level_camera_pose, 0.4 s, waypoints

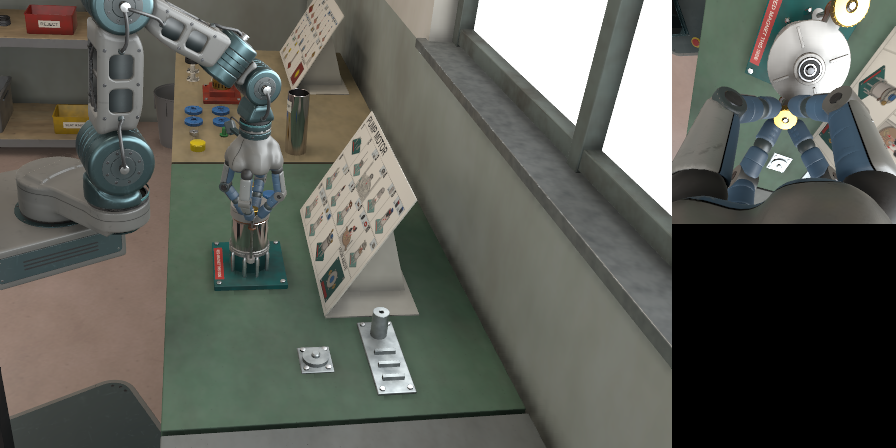R -104 745 1317, -1 100 0, 98 1 -19, 17, tips 0 -17 156, 19 0 157, 0 19 157, -17 0 157. Base. Camera 919, 4 50 86, 100 -8 0
R474686579499600500598501481017t500500500i500500500m500500500r500500500 B500500500

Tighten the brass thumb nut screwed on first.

R474686579500600500547500412003t500516491i472500484m500471482r527500483
